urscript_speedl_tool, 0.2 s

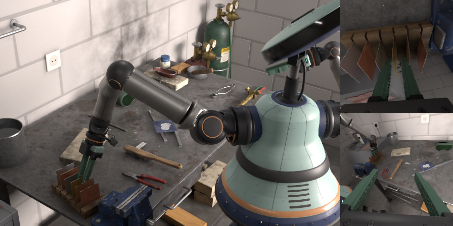R 390 709 1545, -92 38 0, 13 32 94, 80. L -271 1023 1276, -28 89 -36, 70 -7 -71, 20. Camera 1107, 2 50 86, 100 -3 0

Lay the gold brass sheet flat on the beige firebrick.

speedl(in_tool([0.000, 0.000, 0.000, 0.00, 0.00, 0.00]), a=5) # right
rq_move(0) # right
speedl(in_tool([-0.001, -0.004, 0.002, 0.00, 0.00, 0.00]), a=5) # left
rq_move(251) # left
